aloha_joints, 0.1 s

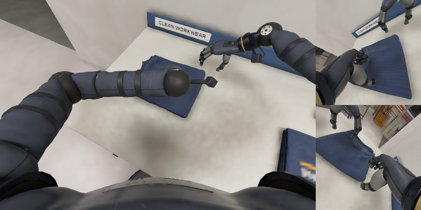R joints 66 52 -71 78 115 -57 -60, 593 -236 908, 6 16 -99, 33 93 17, 62, tips 15 8 125, 21 85 125, 4 85 125, -13 86 122, -28 89 109. L joints 64 9 -84 109 20 -101 88, 479 -62 912, 13 0 -99, -99 0 -13, 62, tips 15 -8 124, 21 -85 126, 4 -85 125, -13 -86 122, -27 -88 109. Torso joints 691. Base. Head 0 60. Camera 117 0 1386, 50 0 -87, 0 -100 0
[1.112, 0.165, -1.464, 1.908, 0.355, -1.770, 1.532, 0.65, 0.015, -0.008, 0.124, 0.021, -0.085, 0.126, 0.004, -0.085, 0.125, -0.013, -0.086, 0.122, -0.027, -0.088, 0.109, 1.144, 0.915, -1.240, 1.363, 2.007, -0.991, -1.051, 0.65, 0.015, 0.008, 0.125, 0.021, 0.085, 0.125, 0.004, 0.085, 0.125, -0.013, 0.086, 0.122, -0.028, 0.089, 0.109, 0.691, 0.000, 0.000, 0.000, -0.001, 1.051]

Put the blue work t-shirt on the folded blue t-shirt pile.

[1.066, 0.054, -1.485, 1.866, 0.299, -1.917, 1.651, 0.67, 0.015, -0.008, 0.124, 0.021, -0.086, 0.126, 0.004, -0.086, 0.125, -0.013, -0.087, 0.122, -0.027, -0.089, 0.109, 1.151, 0.857, -1.240, 1.282, 2.014, -1.042, -1.108, 0.66, 0.015, 0.008, 0.124, 0.021, 0.086, 0.125, 0.004, 0.086, 0.125, -0.013, 0.086, 0.122, -0.028, 0.089, 0.109, 0.691, 0.000, 0.000, 0.000, -0.001, 1.051]
